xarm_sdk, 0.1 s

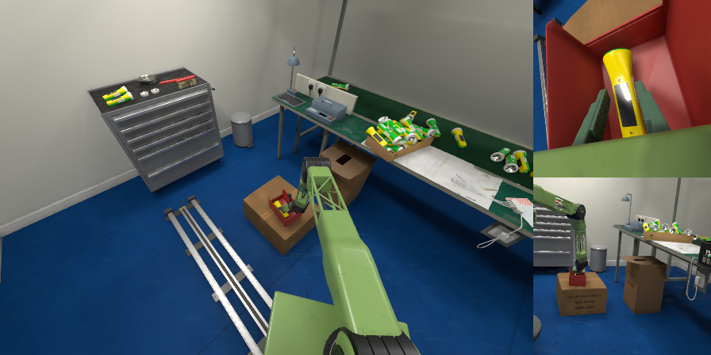R 921 303 302, 31 58 -75, 71 -67 -23, 42. Base. Camera 18 212 1597, 67 15 -73, 22 -98 0
arm.set_servo_cartesian([921.0, 302.6, 302.0, -163.4, -38.0, 36.2])
arm.set_gripper_position(343)
base.move(0.0, 0.0, 0.0)

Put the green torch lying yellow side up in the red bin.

arm.set_servo_cartesian([921.2, 302.7, 341.0, -163.4, -38.0, 36.3])
base.move(-0.1, -0.1, 0.0)
